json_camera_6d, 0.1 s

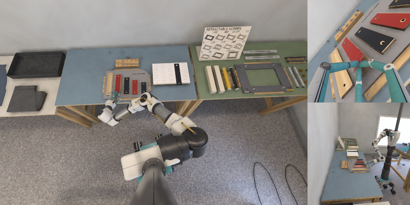R -337 -87 1204, 8 -64 77, 22 76 61, 0, tips 0 -5 198, 3 3 198, -5 3 199. Base. Camera 1135, 0 -36 -93
{"arm": {"position": [-0.337, -0.087, 1.204], "rotation": [0.971, -0.124, -0.203, 0.225, 0.761, 0.608], "gripper": 0.000, "thumb": [0.000, -0.005, 0.198], "index": [0.003, 0.003, 0.198], "middle": [-0.005, 0.003, 0.199]}, "base": [0.000, 0.000, 0.000]}

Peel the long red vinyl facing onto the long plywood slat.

{"arm": {"position": [-0.335, -0.085, 1.204], "rotation": [0.982, -0.108, -0.158, 0.183, 0.765, 0.617], "gripper": 0.027, "thumb": [0.000, 0.014, 0.190], "index": [-0.019, -0.011, 0.186], "middle": [0.020, -0.012, 0.186]}, "base": [0.000, 0.000, 0.000]}
